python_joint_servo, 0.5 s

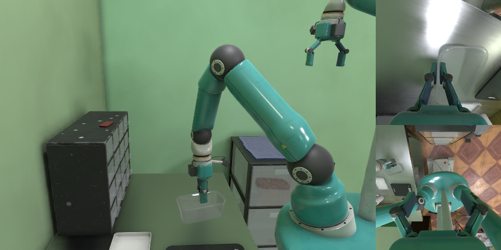R joints -57 24 59 -12 113 54, 302 35 508, 0 0 -100, 0 -100 0, 96. L joints 39 22 124 -35 33 -86, 304 422 43, -11 -4 -99, -97 -21 12, 5. Torso joints 556. Camera -507 580 540, 96 -12 -26, -12 -99 2
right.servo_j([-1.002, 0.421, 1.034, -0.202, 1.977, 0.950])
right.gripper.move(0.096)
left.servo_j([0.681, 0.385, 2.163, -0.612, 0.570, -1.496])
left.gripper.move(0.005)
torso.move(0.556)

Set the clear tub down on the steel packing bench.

left.servo_j([0.685, 0.396, 2.165, -0.629, 0.557, -1.483])
left.gripper.move(0.030)
